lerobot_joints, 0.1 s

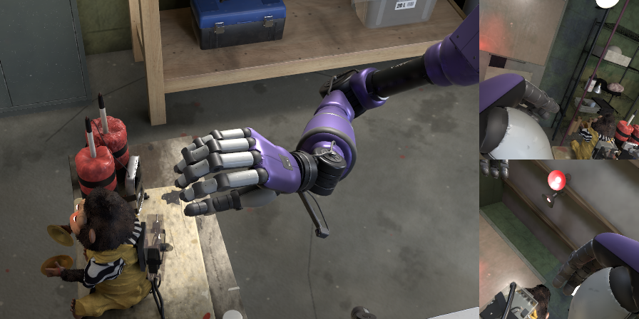R joints 36 37 -48 126 -55 -45 67, 821 -170 222, 99 5 -16, 14 30 94, 79, tips 26 29 217, 37 134 219, 7 135 219, -22 135 213, -48 139 191. L joints 56 38 -8 116 73 -80 64, 754 245 393, 9 -84 -53, -99 -3 -13, 168, tips 26 18 216, 37 -182 218, 7 -183 219, -22 -184 213, -49 -181 180. Torso joints 400. Camera 991 706 1271, -20 -66 -72, -97 26 3
{"right_j1.pos": 35.8, "right_j2.pos": 37.2, "right_j3.pos": -48.4, "right_j4.pos": 125.6, "right_j5.pos": -55.0, "right_j6.pos": -45.4, "right_j7.pos": 66.8, "right_grip.pos": 47, "right_thumb_x.pos": 25.7, "right_thumb_y.pos": 28.9, "right_thumb_z.pos": 217.1, "right_index_x.pos": 37.1, "right_index_y.pos": 134.4, "right_index_z.pos": 219.2, "right_middle_x.pos": 7.3, "right_middle_y.pos": 134.7, "right_middle_z.pos": 219.3, "right_ring_x.pos": -21.7, "right_ring_y.pos": 135.4, "right_ring_z.pos": 212.7, "right_little_x.pos": -47.7, "right_little_y.pos": 139.1, "right_little_z.pos": 191.4, "left_j1.pos": 56.5, "left_j2.pos": 38.2, "left_j3.pos": -8.1, "left_j4.pos": 115.8, "left_j5.pos": 73.4, "left_j6.pos": -79.7, "left_j7.pos": 64.3, "left_grip.pos": 100, "left_thumb_x.pos": 26.2, "left_thumb_y.pos": 18.5, "left_thumb_z.pos": 216.2, "left_index_x.pos": 36.9, "left_index_y.pos": -182.3, "left_index_z.pos": 218.3, "left_middle_x.pos": 7.0, "left_middle_y.pos": -182.9, "left_middle_z.pos": 219.3, "left_ring_x.pos": -21.9, "left_ring_y.pos": -184.0, "left_ring_z.pos": 212.8, "left_little_x.pos": -49.1, "left_little_y.pos": -180.7, "left_little_z.pos": 180.0, "t1.pos": 400.0}

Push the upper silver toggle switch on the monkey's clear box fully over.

{"right_j1.pos": 37.2, "right_j2.pos": 33.3, "right_j3.pos": -50.0, "right_j4.pos": 123.0, "right_j5.pos": -55.8, "right_j6.pos": -45.9, "right_j7.pos": 65.2, "right_grip.pos": 47, "right_thumb_x.pos": 25.8, "right_thumb_y.pos": 29.0, "right_thumb_z.pos": 217.2, "right_index_x.pos": 37.0, "right_index_y.pos": 134.0, "right_index_z.pos": 219.2, "right_middle_x.pos": 7.3, "right_middle_y.pos": 134.8, "right_middle_z.pos": 219.2, "right_ring_x.pos": -21.6, "right_ring_y.pos": 135.5, "right_ring_z.pos": 212.7, "right_little_x.pos": -47.7, "right_little_y.pos": 139.3, "right_little_z.pos": 191.4, "left_j1.pos": 56.5, "left_j2.pos": 38.2, "left_j3.pos": -8.2, "left_j4.pos": 115.8, "left_j5.pos": 73.3, "left_j6.pos": -79.7, "left_j7.pos": 64.4, "left_grip.pos": 100, "left_thumb_x.pos": 26.2, "left_thumb_y.pos": 18.5, "left_thumb_z.pos": 216.2, "left_index_x.pos": 36.9, "left_index_y.pos": -182.3, "left_index_z.pos": 218.3, "left_middle_x.pos": 7.0, "left_middle_y.pos": -182.9, "left_middle_z.pos": 219.3, "left_ring_x.pos": -21.9, "left_ring_y.pos": -184.0, "left_ring_z.pos": 212.8, "left_little_x.pos": -49.1, "left_little_y.pos": -180.7, "left_little_z.pos": 180.0, "t1.pos": 400.0}
